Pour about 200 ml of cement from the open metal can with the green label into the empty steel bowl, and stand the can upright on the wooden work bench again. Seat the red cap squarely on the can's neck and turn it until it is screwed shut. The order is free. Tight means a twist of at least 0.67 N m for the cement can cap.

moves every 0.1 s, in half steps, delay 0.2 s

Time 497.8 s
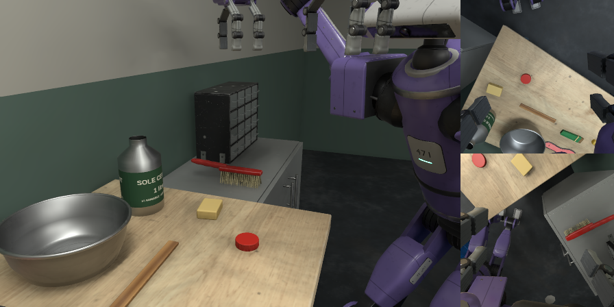C517 R504505474500600500460500592128e554468538 L546504402500600500540500408128e594470338

hold
L496508501500496500500
L490518501500490500500
L482534503500480500500
L476548505500472500500
L468562506500466500500
L461576508500458500500e480510504
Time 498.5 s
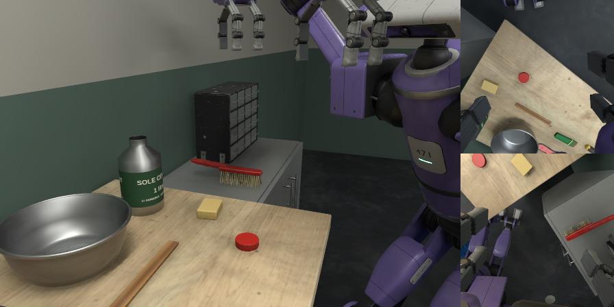C517 R504505474500600500460500592128e554468538 L543510402500600500550500414128e593471338

L453588510500450500500e475512506
L450596509501444502500e467518508
L447602510501442502500e461522510
L447604510501442502500e456524514
L447604510501442502500e455524518
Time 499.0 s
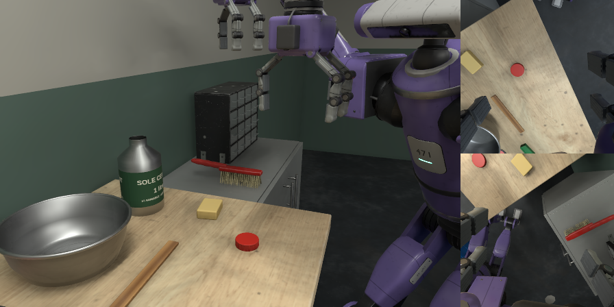C517 R504505474500600500460500592128e554468538 L531534405500600500584499446128e585475340

L447602510501442502500e454528521
L450596509501446502500e454530521
L454586508501452502500e458526521
L461572508501458502500
L471558507501466502500
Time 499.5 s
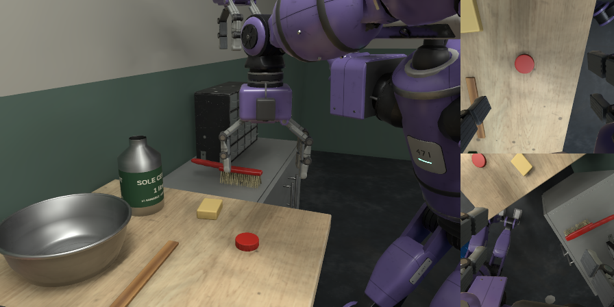C517 R504505474500600500460500592128e554468538 L516562407501600500600499497128e572482345

L478544505501476502500
L484530503501484502500
L490516501501490502500
hold
L500500500
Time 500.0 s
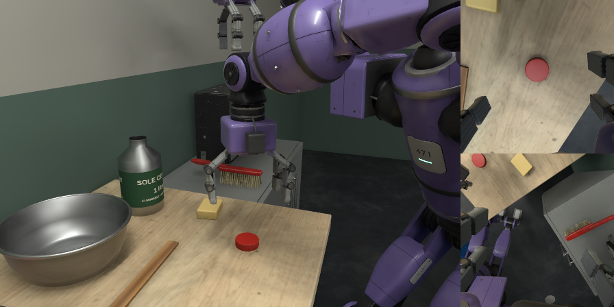C517 R504505474500600500460500592128e554468538 L509575409500600500597500524128e564488350

hold
L500500500500500500475
L500514500
L499534498500500500460
L499550496500500500460
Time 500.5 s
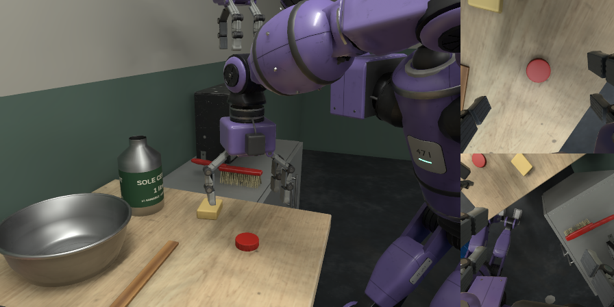C517 R504505474500600500460500592128e554468538 L509575409500600500597500524128e564488350

L497558497500500500460e485522505
L497556497500500500478
L497546499
L500538500
L502534499
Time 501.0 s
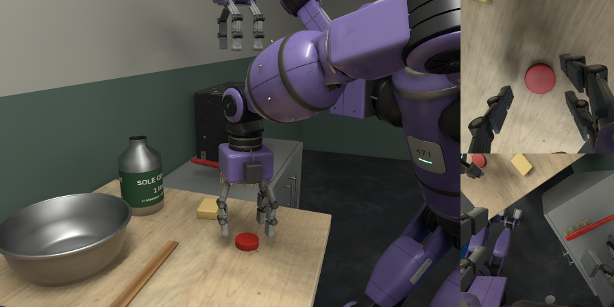C517 R504505474500600500460500592128e554468538 L509590408500600500597500524073e560495350

L500522500
L500510500
hold
L502500499500500500460
L500500500500500500460
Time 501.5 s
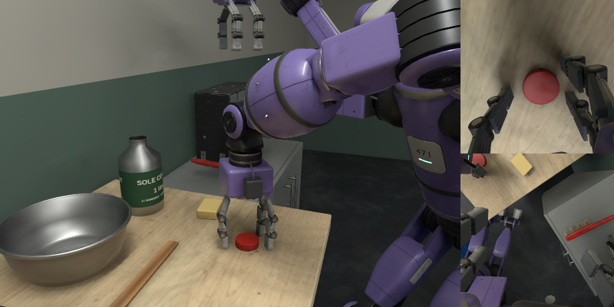C517 R504505474500600500460500592128e554468538 L509596408500600500597500524073e559498350

L500500500500500500460
hold
L500500500500500500460
L500498500500500500460
L500500500500500500490
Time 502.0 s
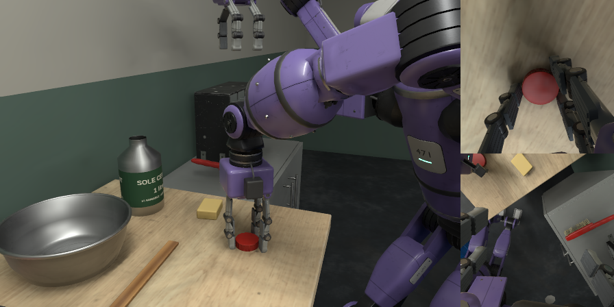C517 R504505474500600500460500592128e554468538 L509596408500600500597500524041e559498350

L500500500500500500490
L500500500500500500490
hold
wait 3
L500492500500494500500
L500482500500484500500
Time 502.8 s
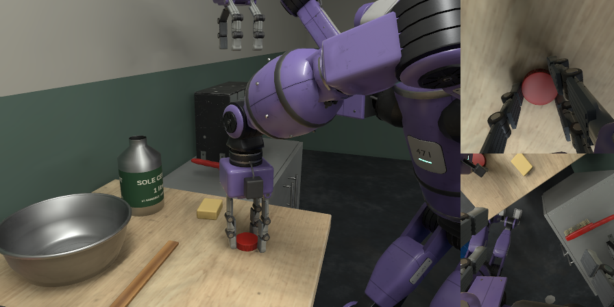C517 R504505474500600500460500592128e554468538 L509596408500600500597500524041e559498350

L500470500500476500500
L500460500500468500500
L500448500500458500500e516460505
L504440499500450500500
L514436498499444498500
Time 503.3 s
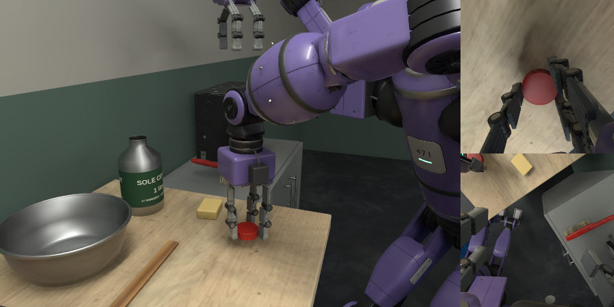C517 R504505474500600500460500592128e554468538 L509588408500600500589500545041e561494350

L525438494499440498500
L537442491500438500500
L546446488500438500500e547450490
L551446488499440498500e551452488
L551446488499440498500e546478473
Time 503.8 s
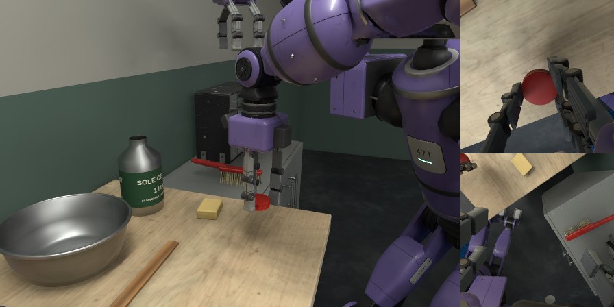C517 R504505474500600500460500592128e554468538 L516571406499600500551500586041e569481349

L551448488499438498500e541502458
L550448486499438498500e539510456
L550448486501438497500e540508460
L548450487501440497500e535512464
L546452488499444498500e531510471
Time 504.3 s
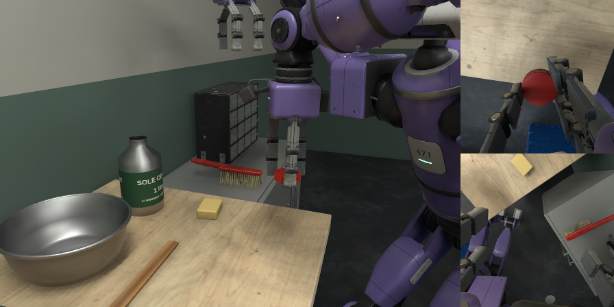C517 R504505474500600500460500592128e554468538 L530556403499600500494500600041e582476341

L541458489499450498500e529506478
L533464492499458498500e524504482
L527472494499466498500e519500488
L520480496499476498500e513498494
L512486498499484498500e506502494
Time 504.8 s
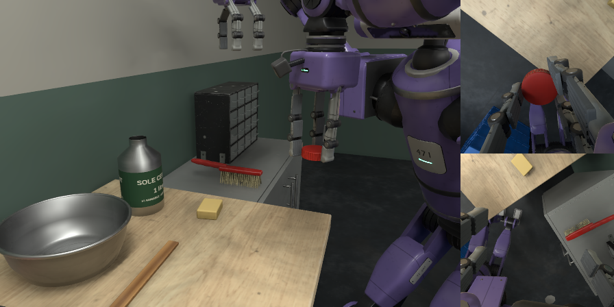C517 R504505474500600500460500592128e554468538 L541544400500600500448500585041e592478333

hold
hold
L500500500500500500500
hold
R500500500 L500500500
R494504502
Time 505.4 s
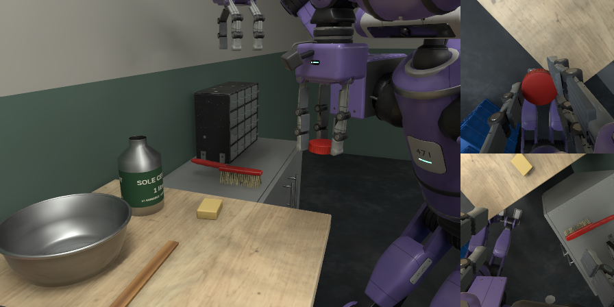C517 R504505474500600500460500592128e554468538 L544541400500600500440500580041e594478332

R482516502497500503500
R464534505494500508500
R448552508493498511500
R433568508490498514500e471550534
R423580507485498519500e468566544
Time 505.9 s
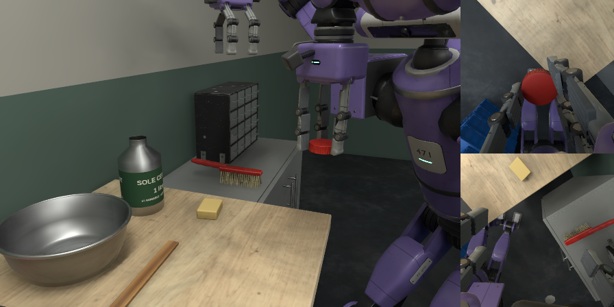C517 R499510475496600497460501591128e551472541 L544541400500600500440500580041e594478332

R414590508484496524500e471576549
R413598508484492528500
R416604505480490531500
R423604501477490534500
R432598496475488535500
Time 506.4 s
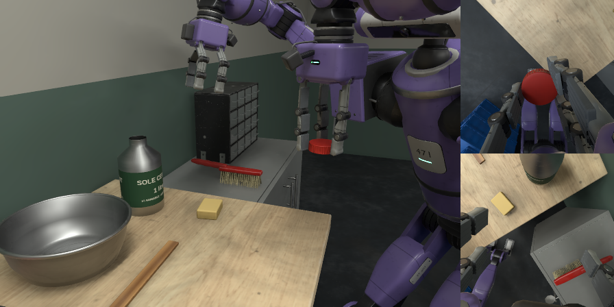C517 R476535477476596483455505589128e543492553 L544541400500600500440500580041e594478332

R445588490476486537500e503620551
R460576485476486539500e515618548
R474562485475486539500e526618544
R486546483476488539500e533608538
R497534484478488536500e536596529
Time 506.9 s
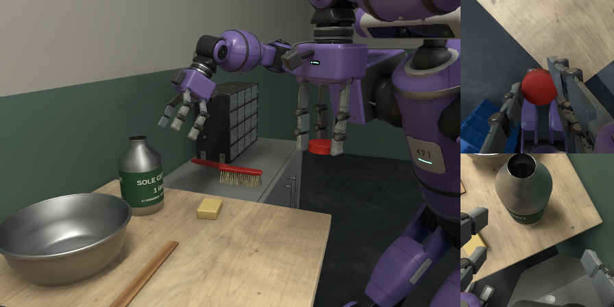C517 R461560474451577459442507581128e545523566 L544541400500600500440500580041e594478332

R505522484479488534500e541586525
R513514488482490529500e539576517
R515506489486492523500e533556513
R512504492489496518500e525544507
R509500495493496513500e518528505
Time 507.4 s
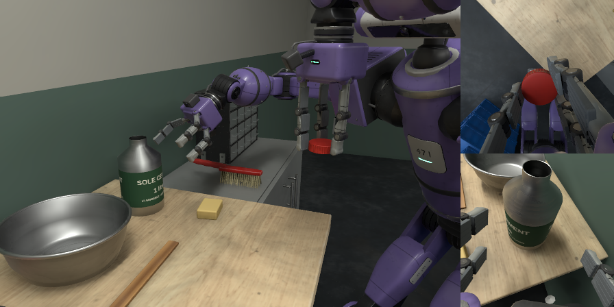C517 R461567471438552442433503574128e554541571 L544541400500600500440500580041e594478332

R506500498495498506500e509510501
hold
R499502498500500500500
R500502500
hold
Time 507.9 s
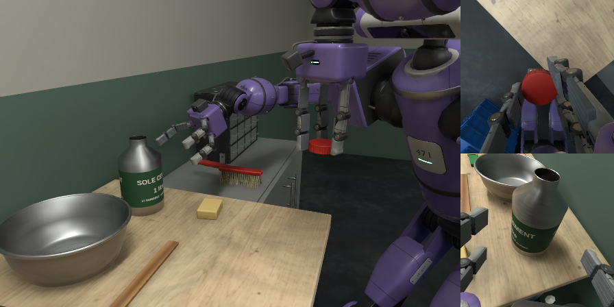C517 R463567470434542437431500572128e558547572 L544541400500600500440500580041e594478332

R496502495
R484510484
R470518470
R455526457
R449528451
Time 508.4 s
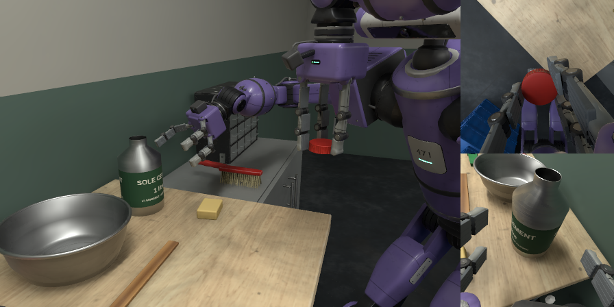C517 R462568468435542437431500572128e556547571 L544541400500600500440500580041e594478332

R449530451e445538457
R455528455e453546456
R463522463
R472518471
R478516476
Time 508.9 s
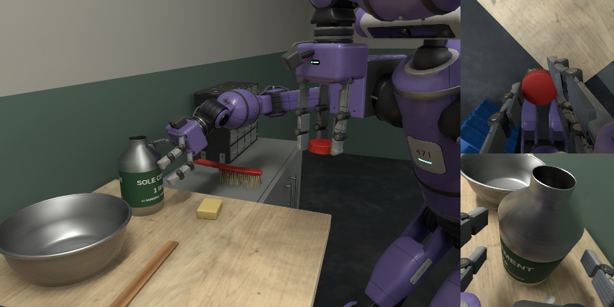C517 R447577454435542437431500572128e539556559 L544541400500600500440500580041e594478332

R482512483
R491506492
hold
R502500499500500500460
R500500500500500500460
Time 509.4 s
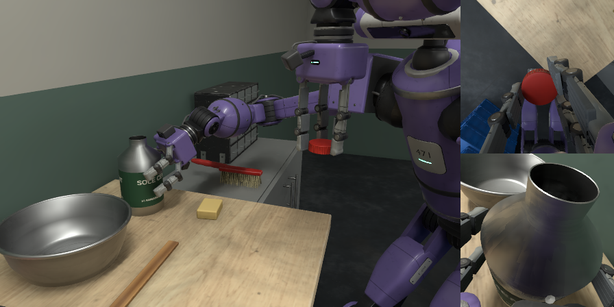C517 R443580449435542437431500572128e535560554 L544541400500600500440500580041e594478332

R500500500500500500460
hold
hold
R500500500500500500460
R500500500500500500460
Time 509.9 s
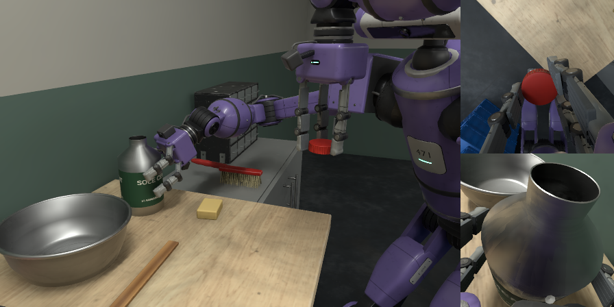C517 R443580449435542437431500572115e535560554 L544541400500600500440500580041e594478332

R498500501500500500490
R498500501500500500490
R500500500500500500490
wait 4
R500482500
R500462500
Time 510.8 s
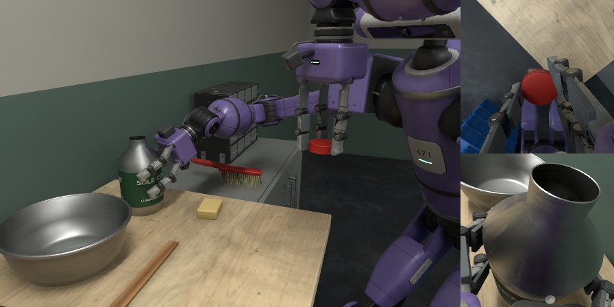C517 R443580449435542437431500572101e535560554 L544541400500600500440500580041e594478332

R500432500
R502414499
R502402493499498498500
R503402482497494497500
R506422458495486491500
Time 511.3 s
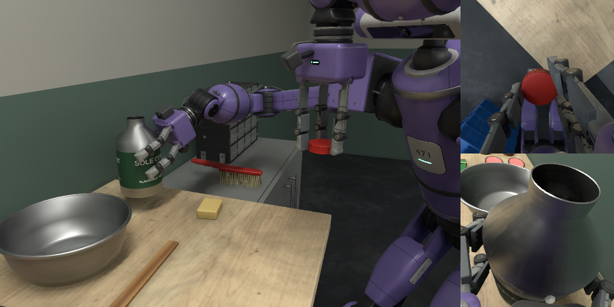C517 R443562449435543437431501572101e532549555 L544541400500600500440500580041e594478332

R510448432491480486500
R512472417490476482500
R514490412490474482500
R516496411488474483500
R517498413488474481500
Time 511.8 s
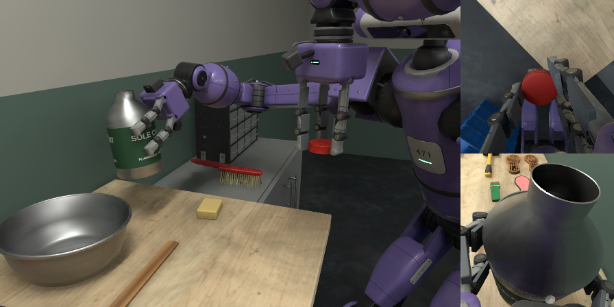C517 R445550433453546425420514559101e523546546 L544541400500600500440500580041e594478332

R517496413490474480500
R517496413490474480500
R515496414490474480500
R515498414490474480500
R517500419489476478500
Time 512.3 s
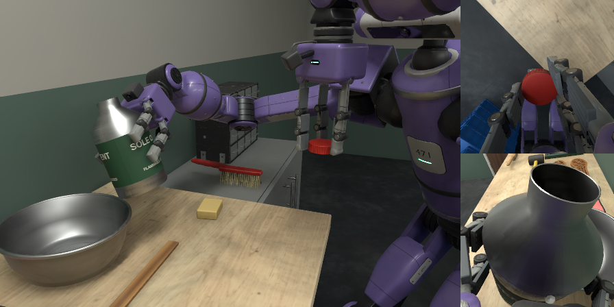C517 R450549408483543411413535534101e512556524 L544541400500600500440500580041e594478332

R517504428488480476500
R519510448492486473500
R520518471492494469500
R519520488494498466500
R520520496494500466500
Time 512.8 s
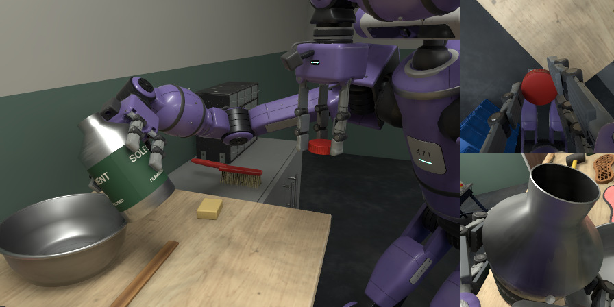C517 R455552389512534407421561512101e506562500 L544541399500600500440500580041e594478332

R516514499496500466500
R516512499496500466500e506512498
R513506500495500470500e504510499
R511504501496500474500e503510497
R508504500498500480500
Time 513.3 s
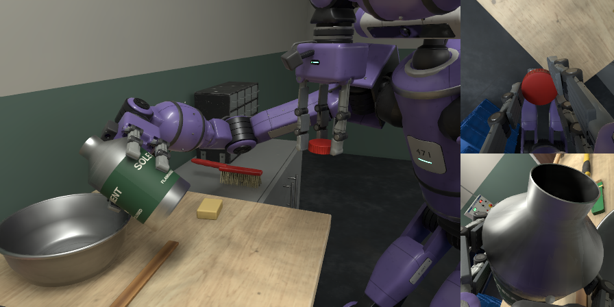C517 R459556388521525405442581509101e508566498 L544541400500600500440500580041e594478332

R506500498498500488500
hold
R502496499499500496500
hold
R501498502
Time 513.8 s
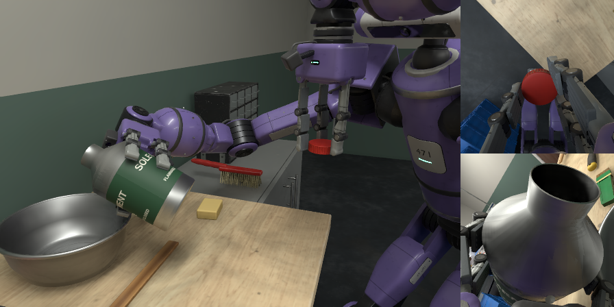C517 R461557387524520405453588507101e509568498 L544541400500600500440500580041e594478332

hold
hold
R502494499500500492500
R504492499499500484500
R506490498497500476500
R504488501495500470500
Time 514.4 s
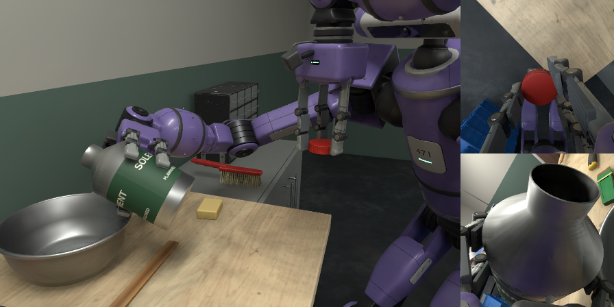C517 R461557388524519405456590507101e509569498 L544541400500600500440500580041e594478332

R503488501494500468500
R503488501495500470500
R502492499496500474500
R500494500497500478500
R500494500497500482500
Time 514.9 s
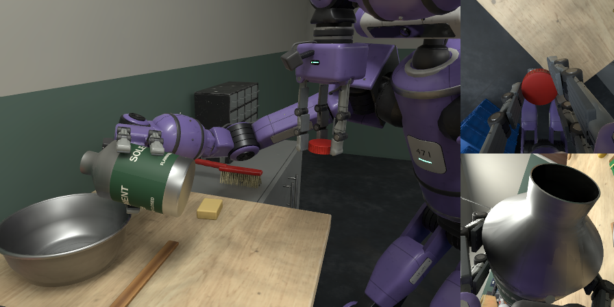C517 R462554387528507404484599502101e510571496 L544541400500600500440500580041e594478332

R500494500498500486500
R500494500499500490500
R500494500500500492500
hold
hold
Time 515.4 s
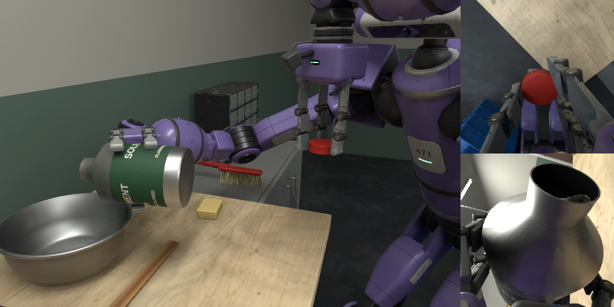C517 R461553387529501404498600500101e510572495 L544541400500600500440500580041e594478332

hold
hold
R500496500499500496500
R498496501499500490500
R498496501498500488500
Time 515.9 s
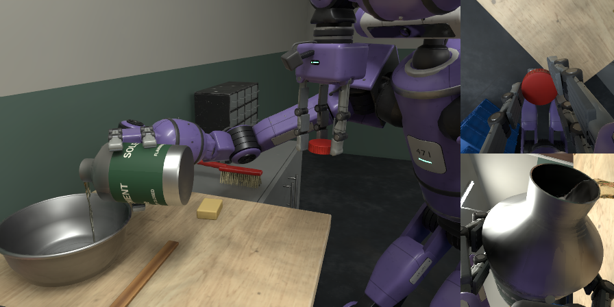C517 R461553387529500404500600500101e510573495 L544541400500600500440500580041e594478332

R499496503499500490500
R501496502498500494500
R500496500
hold
hold
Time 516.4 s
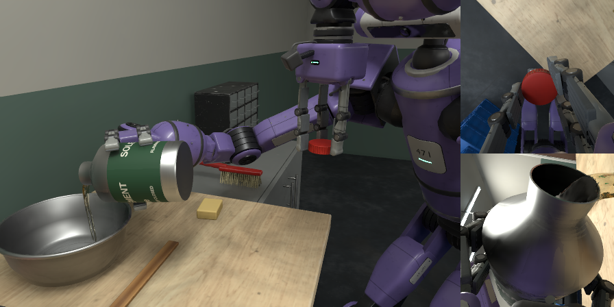C517 R461553388529497404508600499101e511573494 L544541400500600500440500580041e594478332

hold
hold
R501498502501500496500
R498496501500500492500
R498496501500500492500
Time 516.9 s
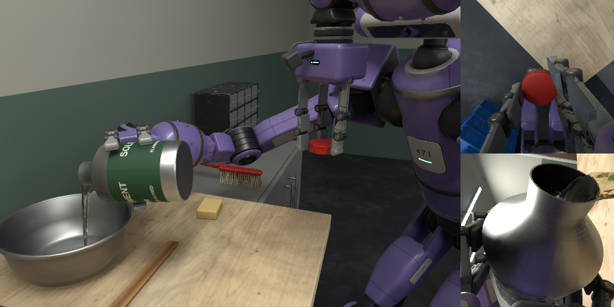C517 R461553387529496404508600499101e511573494 L544541400500600500440500580041e594478332

R500496500498500492500
hold
R500498500
hold
hold
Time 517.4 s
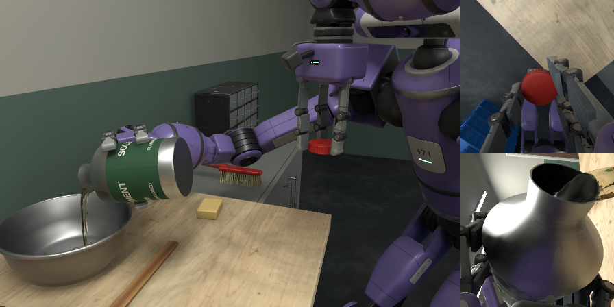C517 R460552388528493404514599497101e511574494 L544541400500600500440500580041e594478332

hold
hold
hold
hold
hold
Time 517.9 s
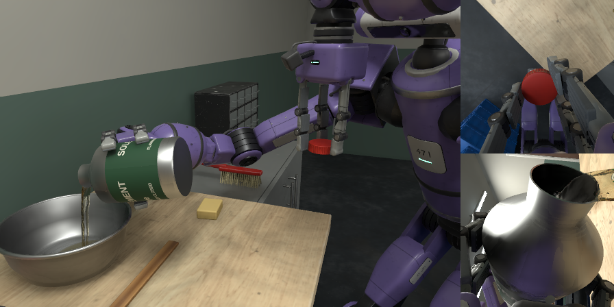C517 R460552388528493404514599497101e511574494 L544541400500600500440500580041e594478332

hold
hold
hold
hold
hold
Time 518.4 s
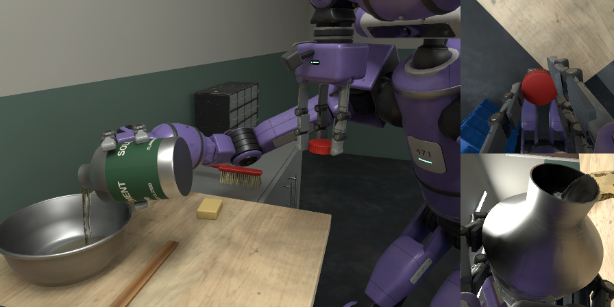C517 R460552388528493404514599497101e511574494 L544541400500600500440500580041e594478332

hold
hold
hold
hold
hold
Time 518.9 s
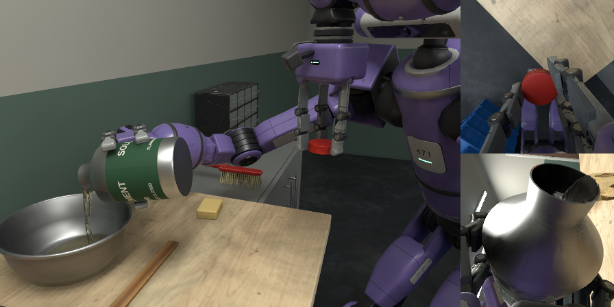C517 R460552388528493404514599497101e511574494 L544541400500600500440500580041e594478332

hold
hold
hold
hold
hold
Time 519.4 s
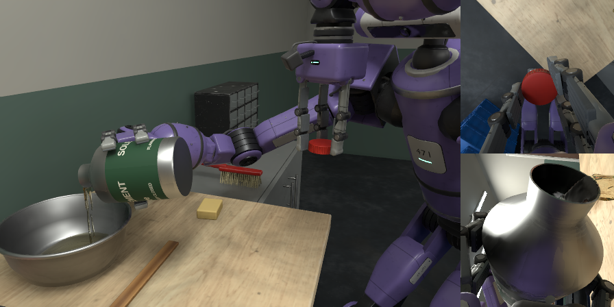C517 R460552388528493404514599497101e511574494 L544541400500600500440500580041e594478332

hold
hold
hold
R504502501504500513500e494490508
R506504500506500525500
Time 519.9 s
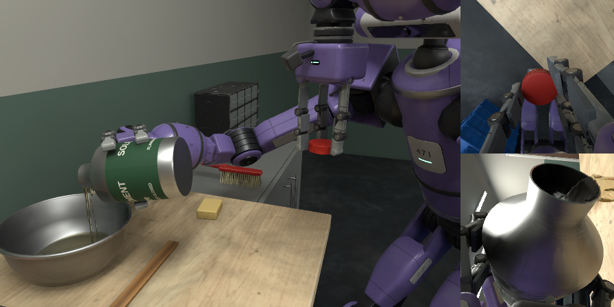C517 R460552388528493404514599497101e511574494 L544541400500600500440500580041e594478332

R506504500505500530500
R506506498504500532500
R504506499504500532500
R503506501505498530500
R499508503505500530500
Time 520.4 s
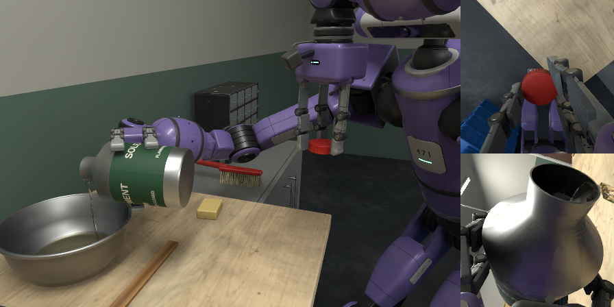C517 R461554387528503404492600501101e510572495 L544541400500600500440500580041e594478332

R496508501505500530500
R496508501506500532500
R494506500506500534500
R490500501504500534500e493482511
R489494504504500534500
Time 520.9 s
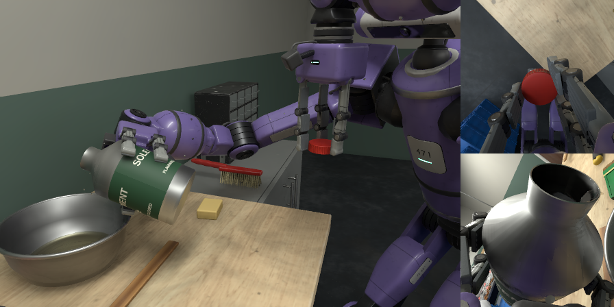C517 R461556388526517405462592506101e509569497 L544541400500600500440500580041e594478332

R487486504506500534500
R486478502506500534500
R490474503504500534500
R499476503504498534500
R516484505504496534500
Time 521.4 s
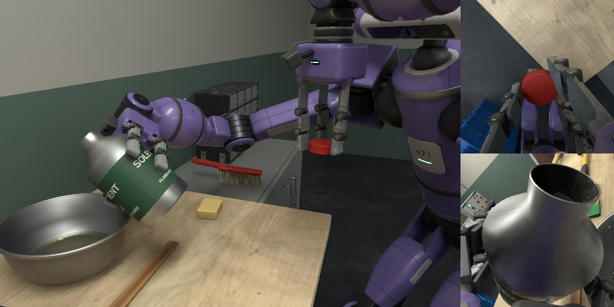C517 R457554388517530406430571510101e506563499 L544541400500600500440500580041e594478332

R539496505502494535500
R562512504500490534500
R577520505502488533500
R585526505502486533500e521520546
R589526504501486531500e520516544
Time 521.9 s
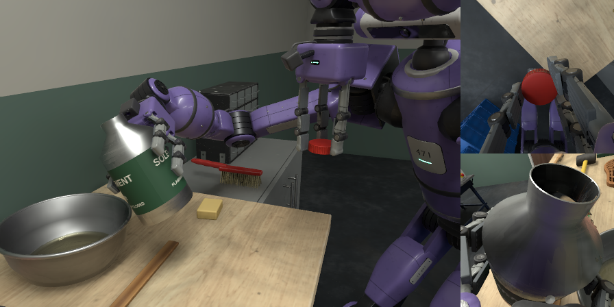C517 R465552389510537407411545508101e508564506 L544541400500600500440500580041e594478332

R589526504501486531500e521516540
R587526504501486531500e520516536
R581532504501486531500e520516531
R570544503502488527500e521520527
R545556503500492515500e521526519
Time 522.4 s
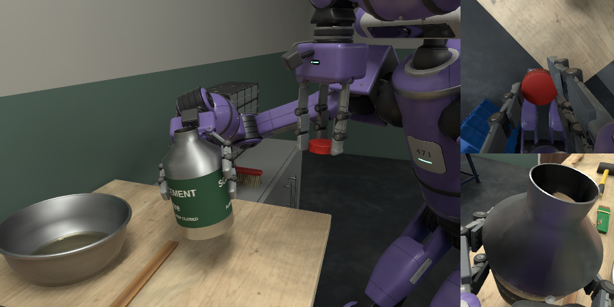C517 R489560390508541409401514498101e514569518 L544541400500600500440500580041e594478332

R519564500500496506500
R504554501
R500538500
R500526500
R501520502
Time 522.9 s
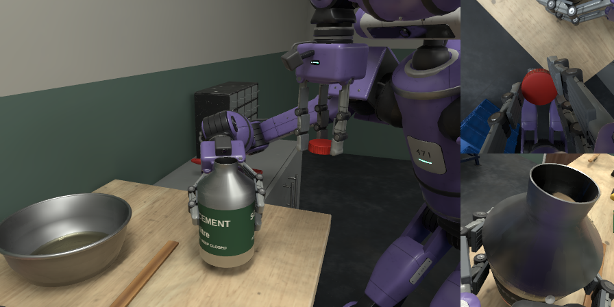C517 R500576390508542410400500492101e520577523 L544541400500600500440500580041e594478332

R501512502
hold
hold
hold
hold
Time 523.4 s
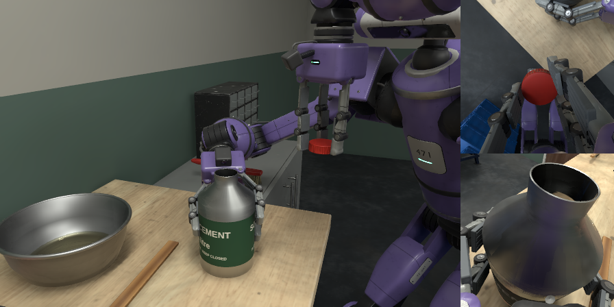C517 R500579390508542410400500492101e521578523 L544541400500600500440500580041e594478332

hold
hold
hold
hold
hold
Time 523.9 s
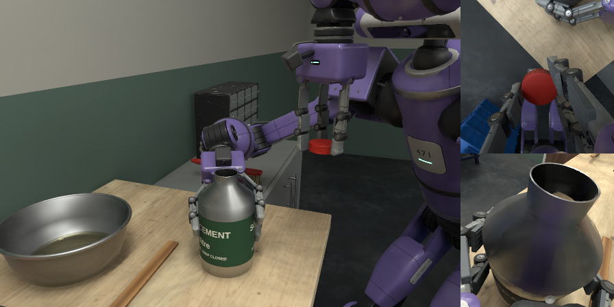C517 R500579390508542410400500492101e521578523 L544541400500600500440500580041e594478332

hold
hold
hold
L492500500500494500500
L483500499500486500500
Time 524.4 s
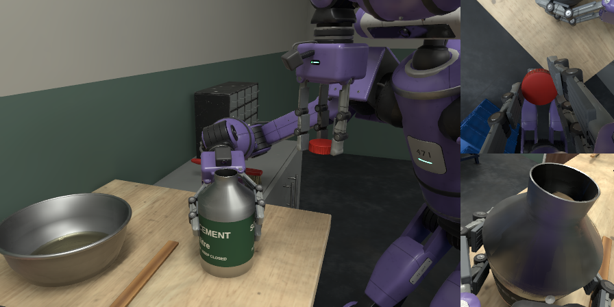C517 R500579390508542410400500492101e521578523 L544541400500600500440500580041e594478332

L475500500500480500500
L467498502500474500500
L455498504501464502500
L446500502499458503500
L440500502498452501500
